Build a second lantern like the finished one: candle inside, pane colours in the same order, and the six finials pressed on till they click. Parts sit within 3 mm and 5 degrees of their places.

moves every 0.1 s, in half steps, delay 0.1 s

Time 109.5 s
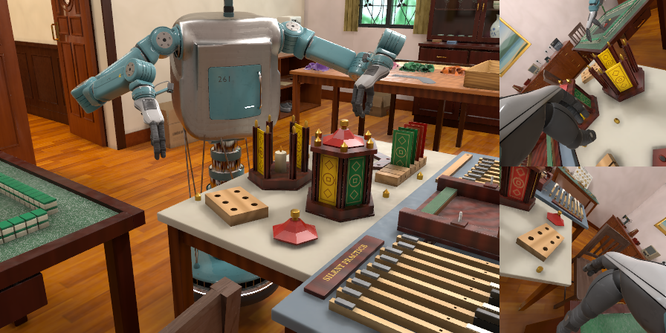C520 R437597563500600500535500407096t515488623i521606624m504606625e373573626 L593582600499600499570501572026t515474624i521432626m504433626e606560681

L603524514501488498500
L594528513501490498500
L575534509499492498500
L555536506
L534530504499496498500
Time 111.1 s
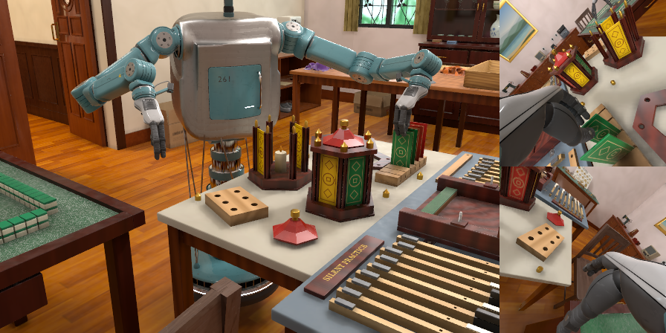C520 R438597562500600500535500407096t515488623i521606624m504606625e373573626 L620600604500600500563500578014t515468624i521439626m504439626e606562682

L500518500t500496500i500507499m500506499
L500508500t500496500i500507499m500507499
Lt500495500i500506500m500506500
Lt500495500i500504500m500505500
Lt500497500i500503500
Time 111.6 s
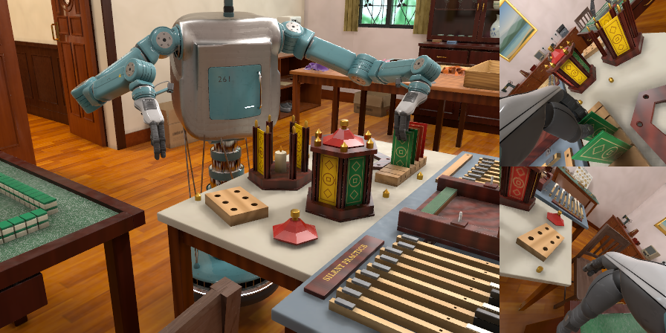C520 R437597563500600500535500407096t515488623i521606624m504606625e373573626 L620602604500600500563500578001t515463625i521447626m504448626e605563683

Lt500496499i499502499m501501499
Lt501492497i499504498m501502498
hold
L500496500t501491497i500506498m500505498e504492499
L500490500e506488498
L500474500
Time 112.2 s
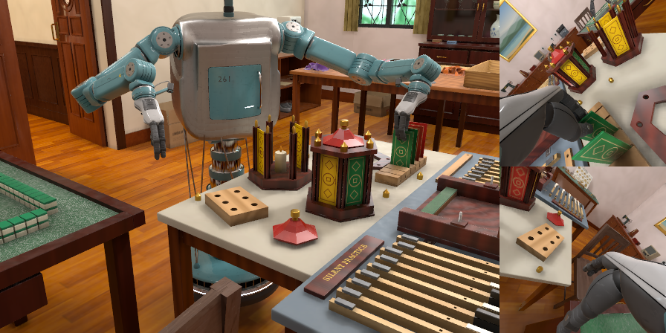C520 R437597562500600500535500407096t515488623i521606624m504606625e373572626 L620601604500600500563500578000t515462624i521448626m504448626e606562683

L498458499
L493436498501498502500
L486420495
L473410493501496502500
L460408490500492500500
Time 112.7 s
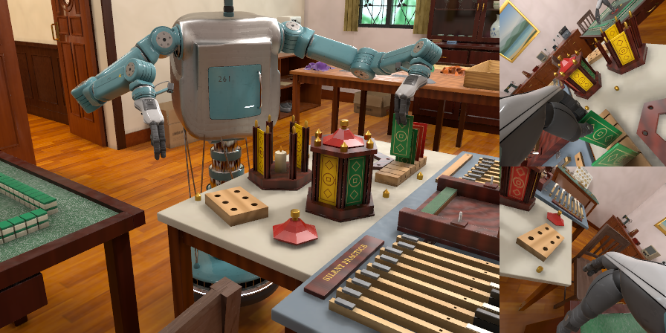C520 R438597563500600500535500407096t515488623i521606624m504606625e373572626 L617584603499600500561501579000t515462624i522448626m504449625e607556682

L447412487501490502500
L433420482501488502500
L422430479501486504500
L415438477499484504500
L411444476499482504500
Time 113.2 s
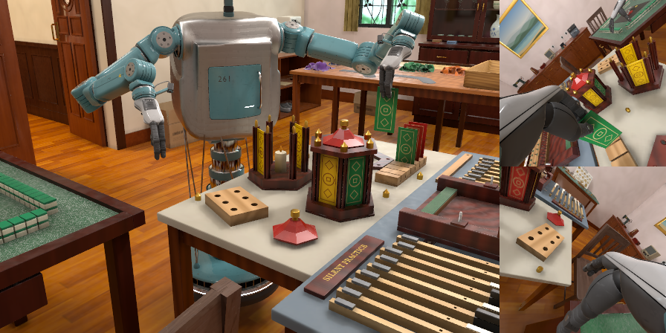C520 R437597562500600500535500407096t515488623i521606624m504606625e373572626 L600564598498600500552501586000t515462624i522448626m504449625e607552678

L407450475499482504500
L405454475499482504500
L402460474499482504500e485484465
L400464474499482504500e479484458
L398470473499482504500
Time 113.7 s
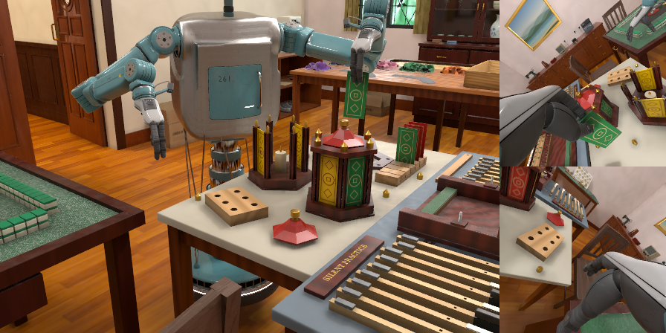C520 R438597563500600500535500407096t515488623i521606624m504606625e373572626 L574553592495600499537503593000t515462624i522448626m504449625e603549669

L396476473497480505500
L395482472497480505500
L395486472499480504500
L395494472499480504500
L398502475497482503500
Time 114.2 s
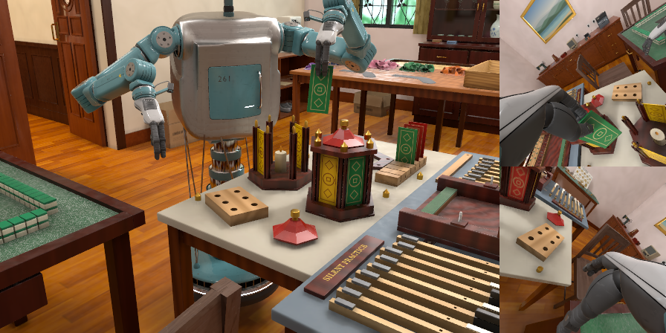C520 R437597563500600500535500406096t515488623i521606624m504606625e373572626 L547548584492600496520505598000t515462624i522448626m504449625e592546654

L405510475497484503500
L418518480499486502500
L438526483499488502500
L458526490499492502500
L478520493
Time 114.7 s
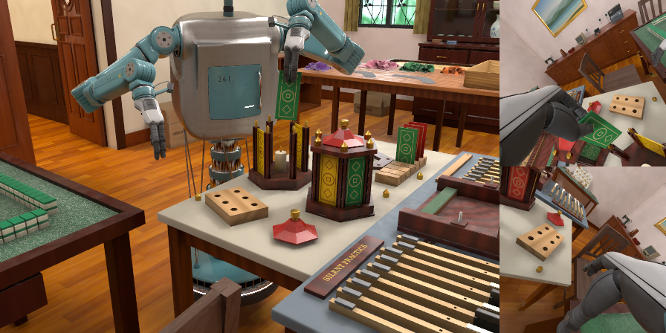C520 R437597562500600500535500407096t515488623i521606624m504606625e373572626 L528553580491599494508507599000t515462624i522448626m504449625e581548646

L491512498500498500500
L498506499
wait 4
L498500501
hold
hold
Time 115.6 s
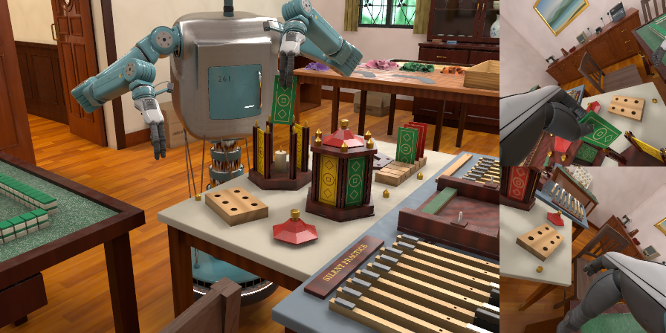C520 R437597563500600500535500407096t515488623i521606624m504606625e373572626 L526555579491599494507507600000t515462624i522448626m504449625e580549645

hold
L500500500500502500500
L498500501500506500500
L496500501500508500500
L496502501498508501500
L498512501
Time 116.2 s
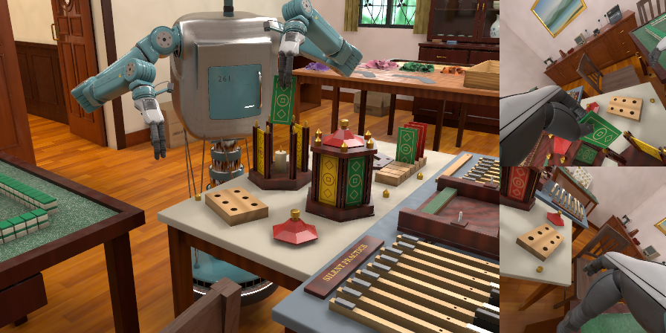C520 R437597563500600500535500407096t515488623i521606624m504606625e373572626 L526555579491599494511507599000t515462624i522448626m504449625e580549646

L499520502500502500500
L498522501
L500522500
L502520499
L502516499
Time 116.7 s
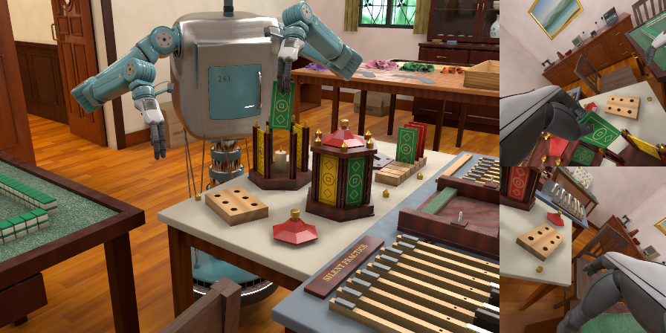C520 R437597562500600500535500407096t515488623i521606624m504606625e373572626 L525560580491599494513508599000t515462624i522448626m504449625e581553647

hold
L500504500
L502502499
L506502500
L506502500
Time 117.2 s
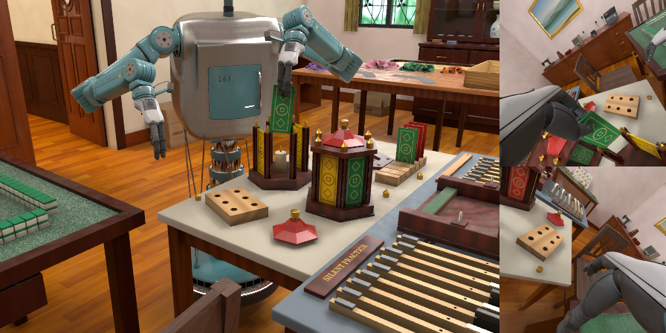C520 R437597563500600500535500407096t515488623i521606624m504606625e373572626 L526562579491599494513508599000t515462624i522448626m504449625e581554648

L502502499
L498504499499500498500
L494506500501500496500
L489508499502500493500
L487510497502500491500
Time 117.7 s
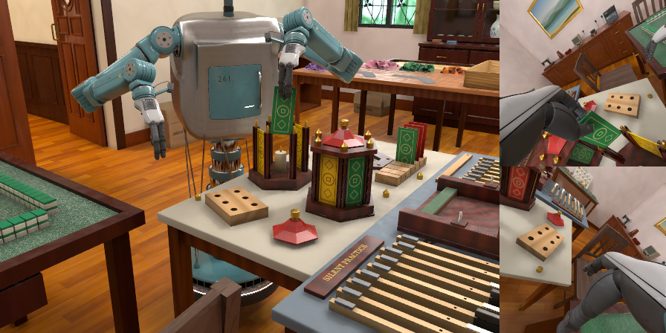C520 R438597563500600500535500407096t515488623i521606624m504606625e373572626 L526563579493600494513507599000t515462624i522448626m504449625e580553647

L487512497501500489500
L487510499502500491500
L492504500
L498502501499500498500
L500500500
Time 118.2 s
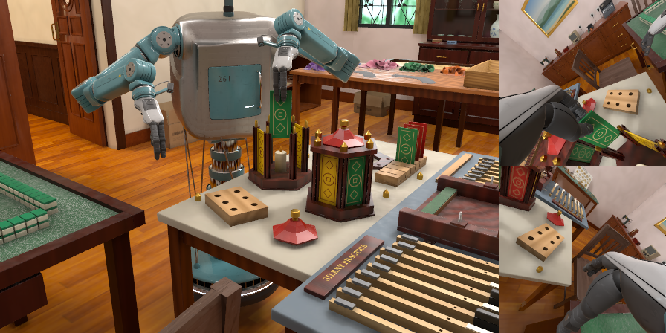C520 R437597562500600500535500407096t515488623i521606624m504606625e373572626 L523565579499600495513505599000t515462624i522448626m504449625e578553645

hold
hold
hold
L500512500
L500526500t500493498i499504499
L500544500t499494498i499503499m500503498e509520510
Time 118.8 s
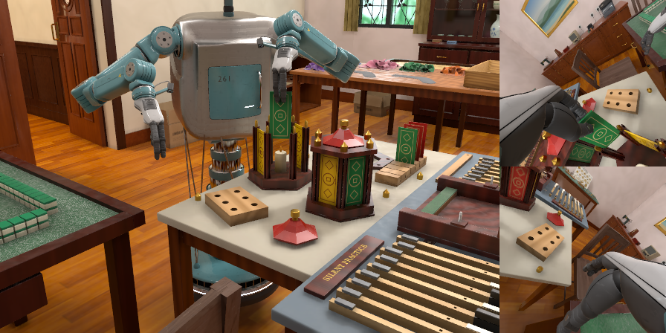C520 R437597563500600500535500407096t515488623i521606624m504606625e373572626 L523568579499600495513505599000t515462624i521448626m504449625e578554646

L500556500t499495499m500503499
L502562499i500503499m500502499
L500562500t500495499
L500560500i500502499
L500560500
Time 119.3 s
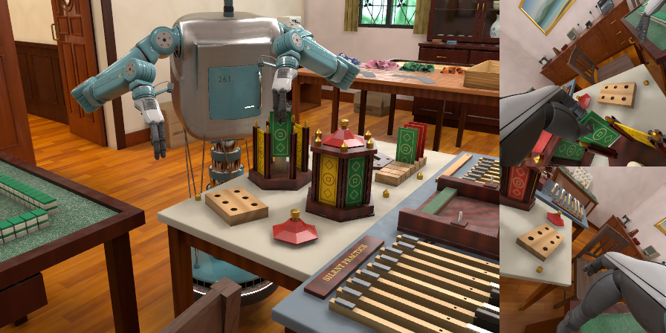C520 R437597563500600500535500407096t515488623i521606624m504606625e373573626 L523583579499600495513505599000t515463625i521448626m504449626e579562649

L500562500t500496499
L500560500
L500548500
L501534502
L501518502
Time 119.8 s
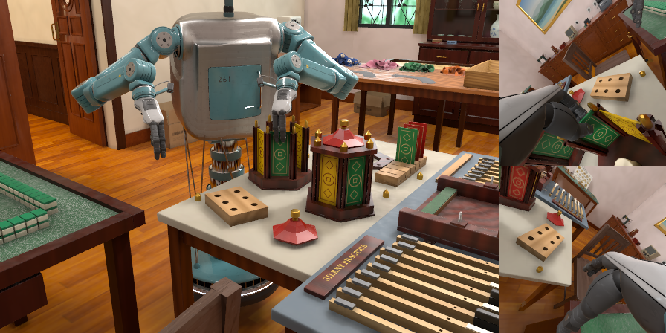C520 R437597562500600500535500407096t515488623i521606624m504606625e373573626 L523596579499600495513505599000t515463625i521448626m504449626e579569653

L500506500
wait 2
L500500500t500498500i500501500m500501500
Lt500499500i500499500m500500501
Lt500501500m500499500
L500500500t500502500i500498500m500498500
Lt500503500i500498500m500497499
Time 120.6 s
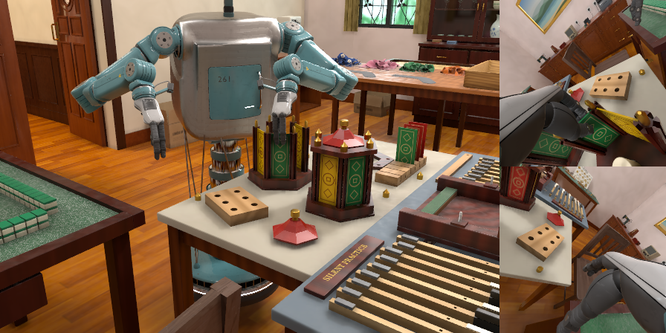C520 R437597563500600500535500407096t515488623i521606624m504606625e373573626 L523597579499600495513505599002t515464625i521447626m503448626e579569653

Lt500503500i500497500m500497500
Lt500507500i500491500m500490500
Lt500504499
Li500494500
hold
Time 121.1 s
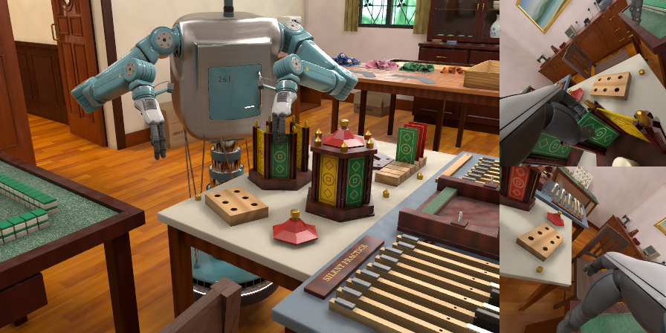C520 R438597563500600500535500407096t515488623i521606624m504606625e373573626 L523597579499600495513505599016t515470625i521438626m503438626e579569653

Lm501499500
L500494500t500504500i500495500m501496500
L502484499
L504466501i500496500
L507450502
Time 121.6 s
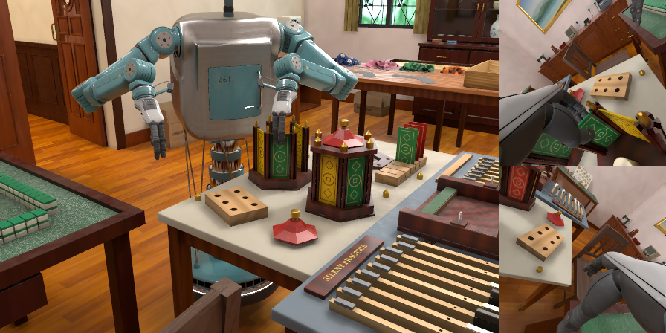C520 R437597563500600500535500407096t515488623i521606624m504606625e373573626 L524595579499600495513505599024t515473624i521433626m504434626e580568652

L518434506500502500500e519462495
L534428512500506500500
L556434518502508499500
L574448522502510499500
L588466527502514499500
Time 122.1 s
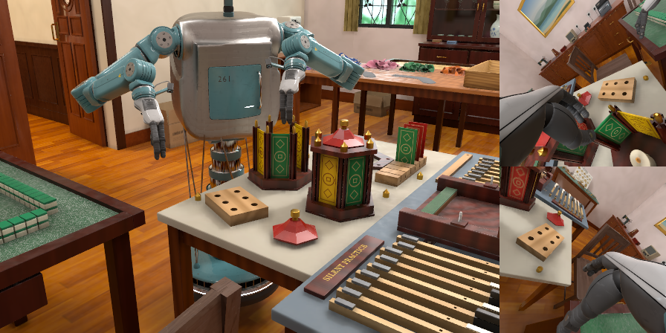C520 R437597562500600500535500407096t515488623i521606624m504606625e373572626 L535577583499600495519505598026t515474624i521433626m504433626e588559655

L597484530502516499500
L602500533502516499500
L604508533502514499500
L604514533502514499500
L603514531502516499500
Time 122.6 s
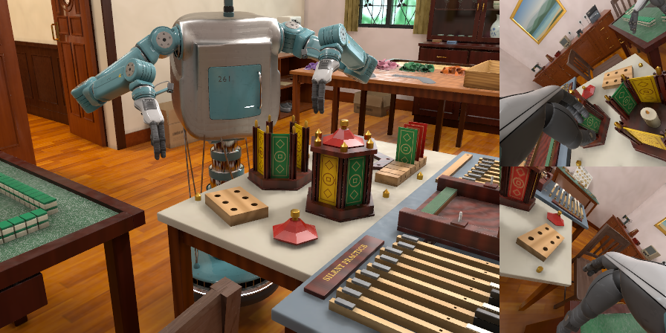C520 R438597563500600500536500407096t515488623i521606624m504606625e373572626 L558576590499600496531504595026t515474624i521433626m504433626e602558673

L603514531502516499500
L604514533502516499500
L604514533502516499500
L604516533502516499500
L604516533501516498500
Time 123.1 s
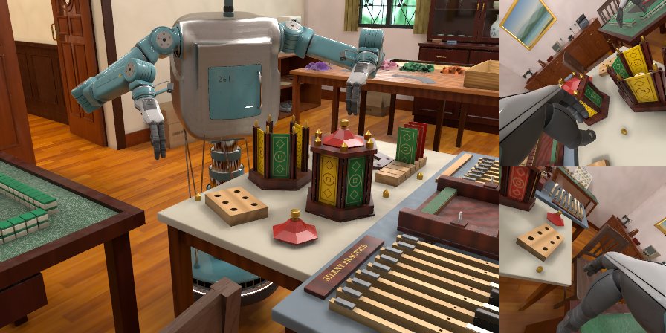C520 R437597563500600500535500407096t515488623i521606624m504606625e373572626 L585580598499600498544503590026t515474624i521433626m504433626e609557687

L604516533501516498500
L601516531501516498500
L599518532502516499500e506486509
L597524530501514498500
L590528528501512498500
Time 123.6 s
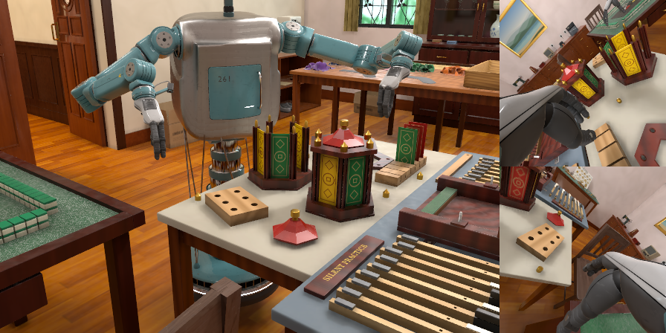C520 R437597562500600500535500407096t515488623i521606624m504606625e373573626 L612584607499600499556502583026t515474624i521433626m504433626e611554692

L568534522501512498500
L550536516501508498500
L532530510501504498500
L518520506
L506510500
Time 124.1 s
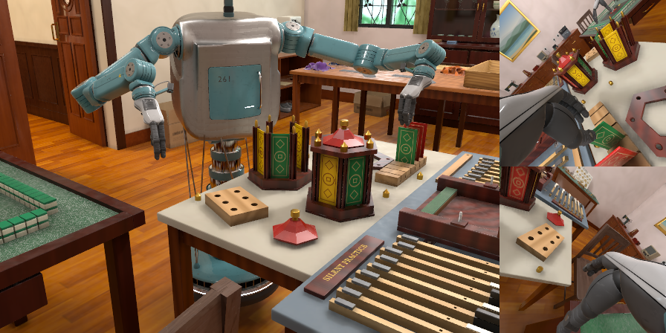C520 R438597563500600500535500407096t515488623i521606624m504606625e373573626 L626592612500600500562500578026t515474624i521433626m504433626e610555689

L502504499500502500500
hold
hold
L498512501t501497500i500503500m500503500
L498528501t501494500i500506500m500506500
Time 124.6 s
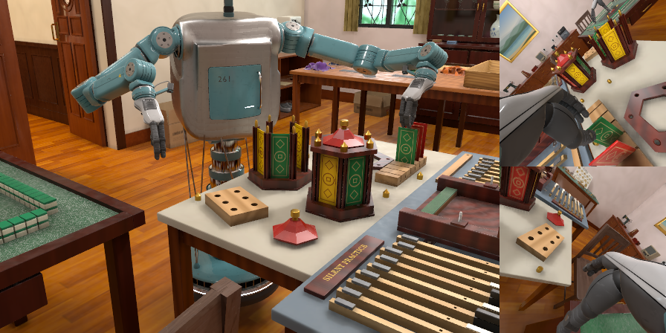C520 R437597563500600500535500407096t515488623i521606624m504606625e373572626 L627593612500600500563500578026t515474624i521433626m504433626e610555689

L500538500
L500538500t500495500i500506500m500506500
L500530500t500496500i500506500m500506500
L500520500t500496500i500506500m500506500
Lt500496500i500507499m500506499
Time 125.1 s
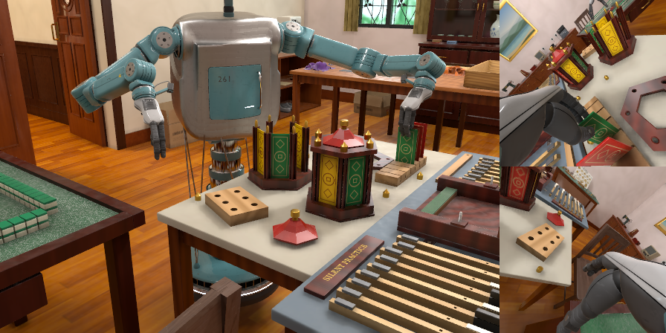C520 R437597563500600500535500407096t515488623i521606624m504606625e373573626 L627602612500600500563500578010t515466624i521441626m504442626e609558689

Lt500496500i500507499m500506499
Lt500495500m500505500
Lt500495500
Lt500496498i500501499m500500499
Lt500493497i499503498m500501498
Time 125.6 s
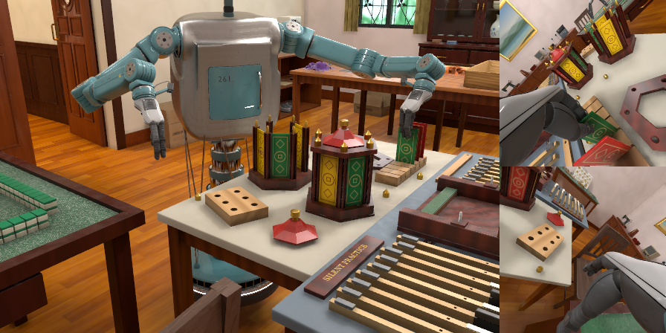C520 R437597563500600500535500407096t515488623i521606624m504606625e373573626 L627602612500600500563500578000t515463625i521448625m504448626e609558689

Lt500492497i499504498
L500496500i499505499m500503499
L498490501i500505499
L498474501t501493498
L498454501
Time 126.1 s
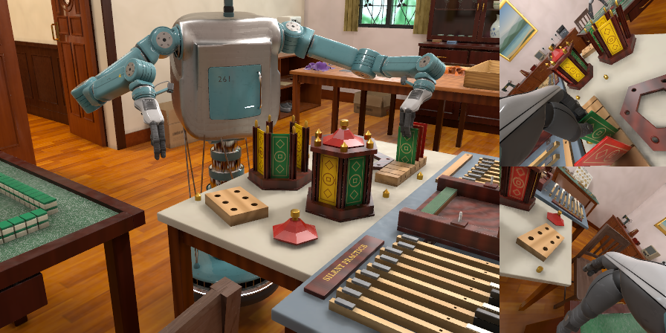C520 R438597562500600500535500407096t515488623i521606624m504606625e373573626 L626600612500600500563500578000t515462624i521448625m504447625e609558689

L492434500500498500500
L484418500500496500500
L469408500500494500500e510468516
L454406500498492501500
L438412502498490501500
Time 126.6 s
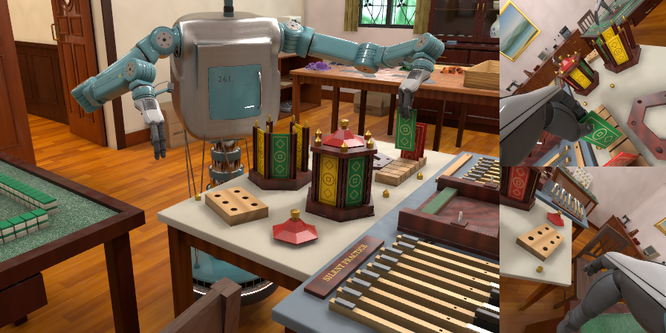C520 R438597562500600500535500407096t515488623i521606624m504606625e373572626 L622581612500600499560500580000t515462624i521448625m504448625e612551692

L424420501498488499500
L413430500498486499500
L407438500498484501500
L401446499498484501500
L397452500496484501500
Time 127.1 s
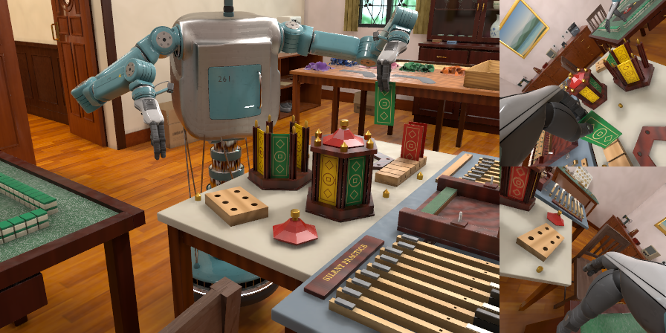C520 R438597563500600500535500407096t515488623i521606624m504606625e373572626 L598561612502600497549501587000t515462624i521448625m504448625e613547695

L393458501496482501500
L393462501496482501500
L390466500498482501500
L390470500498482501500e488482445
L388476500498482499500
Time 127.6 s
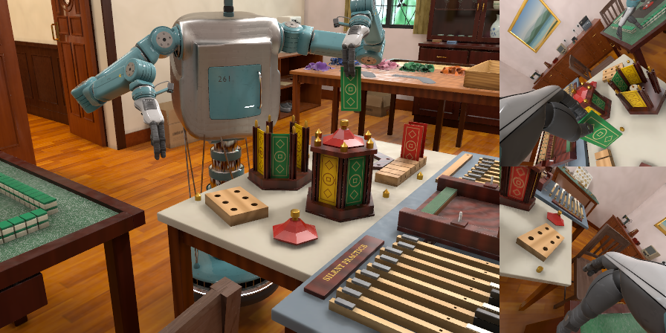C520 R438597563500600500535500406096t515488623i521606624m504606625e373572626 L572552612503600495536503593000t515462624i521448625m504448625e611544685

L386482501498480499500
L386488499498480499500
L386492499496482501500
L388500500496482501500e447464417
L395510501498482499500e448452427
